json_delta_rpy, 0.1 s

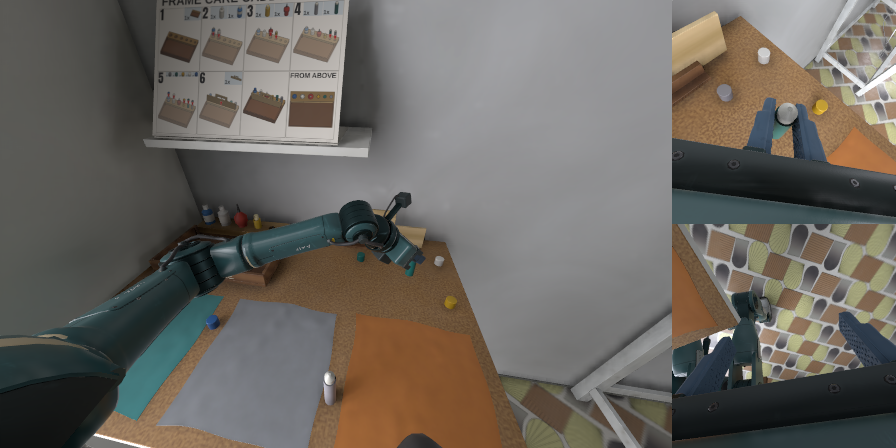R 255 -352 180, 0 1 -100, 0 -100 -1, 110. L 552 -26 123, 51 -57 -64, -75 -66 0, 19. Base. Head 18 33. Camera 114 28 471, 80 26 -55, 31 -95 0

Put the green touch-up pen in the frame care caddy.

{"left": {"position": {"x": 2.5, "y": 18.7, "z": 0.1}, "rotation": {"roll": 0.3, "pitch": 0.0, "yaw": 1.5}, "grip": 0.13}}
